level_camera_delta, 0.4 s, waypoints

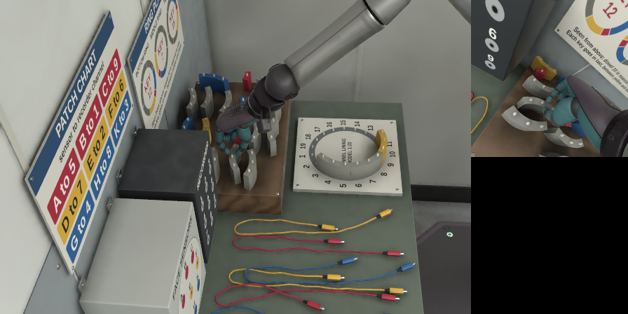R -78 1008 1017, -4 100 0, -99 -4 17, 2, tips 16 35 123, 16 60 123, 6 43 71, -10 40 63, -21 39 57. Base. Camera 1064, -5 71 70, 100 7 0

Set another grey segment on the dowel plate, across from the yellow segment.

R500508500500500500511t500491502i499507502m500500501r500500501l500499501 B500500500
